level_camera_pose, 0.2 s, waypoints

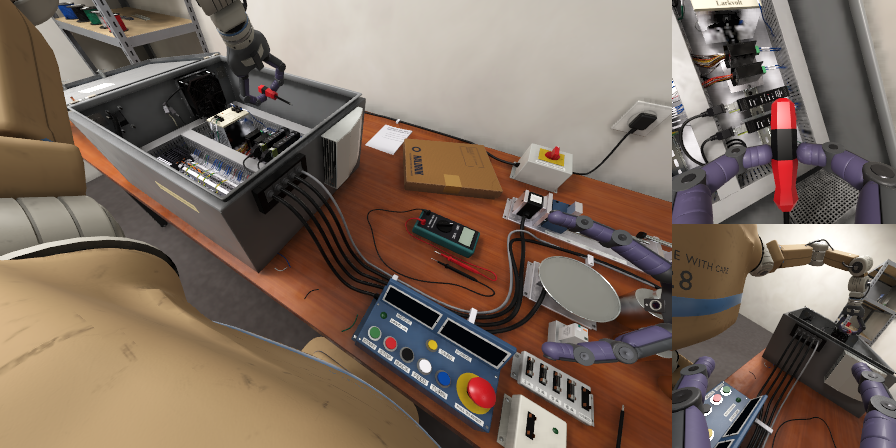R 250 237 103, -95 10 31, 25 -41 88, 126, tips 0 -74 146, 0 74 147. L -166 249 599, 9 89 45, 71 -38 59, 18, tips 0 18 130, 0 -16 130. Camera 1264, 0 79 61, 100 0 0
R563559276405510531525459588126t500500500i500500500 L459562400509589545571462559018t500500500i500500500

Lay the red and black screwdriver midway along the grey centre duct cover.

L446568403504589545568464564003t500498499i500504499
